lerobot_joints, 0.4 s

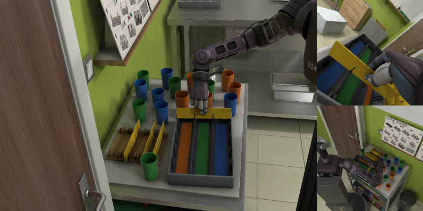R joints -33 48 23 102 97 -66 -76, 291 -340 107, 8 14 -99, 53 83 15, 0, tips 12 35 103, 19 44 105, 6 44 105, -8 32 50, -18 33 45. Torso joints 850. Base. Camera 853 617 934, -30 -76 -58, -91 42 -7
{"j1.pos": -32.6, "j2.pos": 48.1, "j3.pos": 23.0, "j4.pos": 101.6, "j5.pos": 97.4, "j6.pos": -66.2, "j7.pos": -76.4, "grip.pos": 0, "thumb_x.pos": 12.4, "thumb_y.pos": 34.8, "thumb_z.pos": 102.9, "index_x.pos": 18.9, "index_y.pos": 43.9, "index_z.pos": 105.2, "middle_x.pos": 5.5, "middle_y.pos": 44.2, "middle_z.pos": 104.7, "ring_x.pos": -7.8, "ring_y.pos": 31.6, "ring_z.pos": 49.7, "little_x.pos": -17.6, "little_y.pos": 33.3, "little_z.pos": 44.9, "t1.pos": 850.2, "forward.pos": 0.0, "left.pos": 0.0, "turn_left.pos": 0.0}

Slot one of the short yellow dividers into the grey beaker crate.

{"j1.pos": -31.1, "j2.pos": 48.4, "j3.pos": 21.4, "j4.pos": 101.3, "j5.pos": 97.6, "j6.pos": -66.4, "j7.pos": -74.5, "grip.pos": 0, "thumb_x.pos": 17.5, "thumb_y.pos": 65.5, "thumb_z.pos": 84.5, "index_x.pos": 15.4, "index_y.pos": 26.2, "index_z.pos": 95.7, "middle_x.pos": 3.6, "middle_y.pos": 28.3, "middle_z.pos": 95.0, "ring_x.pos": -7.9, "ring_y.pos": 31.5, "ring_z.pos": 49.5, "little_x.pos": -17.3, "little_y.pos": 33.4, "little_z.pos": 44.8, "t1.pos": 850.3, "forward.pos": -0.1, "left.pos": 0.0, "turn_left.pos": 0.0}
